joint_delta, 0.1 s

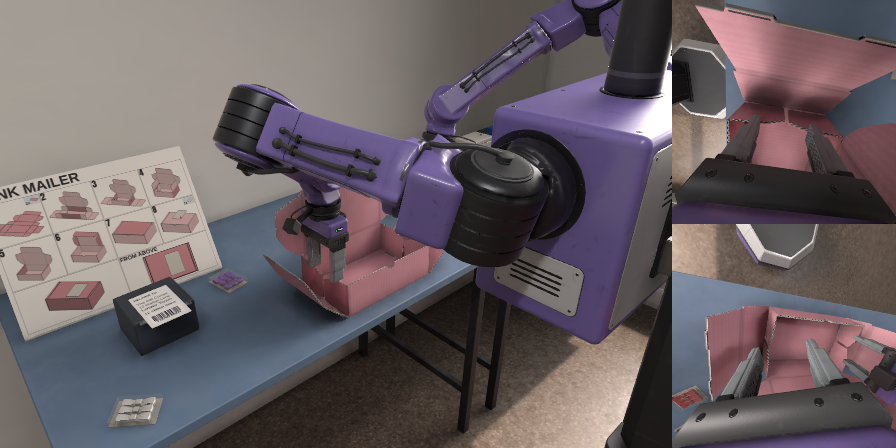R joints 128 33 35 109 -36 -47 32, 470 -126 164, 0 30 -95, -36 89 28, 60. L joints 104 24 52 91 -58 -68 -13, 512 115 83, 0 0 -100, 100 -2 0, 64. Torso joints 761. Base. Camera -206 669 650, 69 -56 -46, -64 -76 -3

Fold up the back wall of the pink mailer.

R528530442471563483593500 L489496498491497505496501 B500500500
